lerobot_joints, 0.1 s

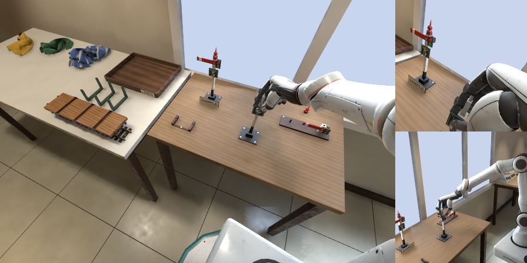R joints -14 4 119 49 28 -55, 585 261 205, -3 34 -94, 92 37 11, 9, tips 22 50 176, 33 74 177, 8 86 178, -15 61 80, -31 60 73. Torso joints 480. Base. Camera 5 196 738, 52 31 -80, 52 -85 0
{"j1.pos": -14.2, "j2.pos": 4.0, "j3.pos": 118.8, "j4.pos": 49.0, "j5.pos": 28.5, "j6.pos": -55.2, "grip.pos": 7, "thumb_x.pos": 21.6, "thumb_y.pos": 49.8, "thumb_z.pos": 175.9, "index_x.pos": 33.0, "index_y.pos": 74.3, "index_z.pos": 176.8, "middle_x.pos": 8.2, "middle_y.pos": 86.2, "middle_z.pos": 178.0, "ring_x.pos": -14.8, "ring_y.pos": 61.1, "ring_z.pos": 79.6, "little_x.pos": -31.3, "little_y.pos": 60.0, "little_z.pos": 72.5, "t1.pos": 479.8, "forward.pos": 0.0, "left.pos": 0.0, "turn_left.pos": 0.0}

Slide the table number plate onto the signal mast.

{"j1.pos": -14.0, "j2.pos": 3.7, "j3.pos": 118.6, "j4.pos": 48.0, "j5.pos": 29.0, "j6.pos": -54.5, "grip.pos": 8, "thumb_x.pos": 21.6, "thumb_y.pos": 47.8, "thumb_z.pos": 175.9, "index_x.pos": 32.9, "index_y.pos": 75.6, "index_z.pos": 176.7, "middle_x.pos": 8.2, "middle_y.pos": 87.2, "middle_z.pos": 178.0, "ring_x.pos": -15.1, "ring_y.pos": 61.6, "ring_z.pos": 79.2, "little_x.pos": -30.7, "little_y.pos": 59.9, "little_z.pos": 72.5, "t1.pos": 479.9, "forward.pos": 0.0, "left.pos": 0.2, "turn_left.pos": 0.0}
